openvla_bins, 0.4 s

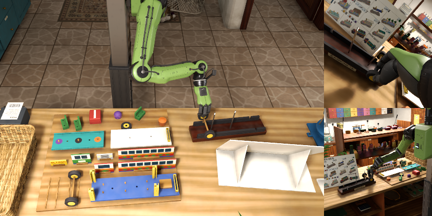R 205 22 1491, -2 75 66, 20 65 -74, 10, tips 15 33 125, 21 58 126, 4 58 125, -12 52 122. Base. Camera 1172, 4 -70 -72

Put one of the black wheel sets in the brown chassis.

127 131 132 128 128 128 0 128 128 128 128 128 128 128 128 128 128 128 128 128 128 128
